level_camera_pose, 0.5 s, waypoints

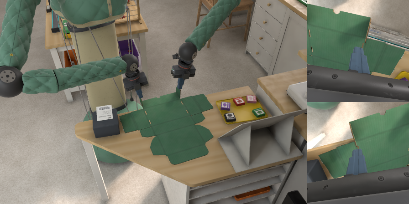R -111 967 1070, 17 98 4, 95 -18 28, 0. L 92 967 1128, -17 98 -5, 95 18 27, 0. Camera 1068, -3 69 72, 100 5 0
R472742518517598504595482528000 L523742532483598495595518527000

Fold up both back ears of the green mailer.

R465752481498600500596502528000 L549752506501600501596499528001
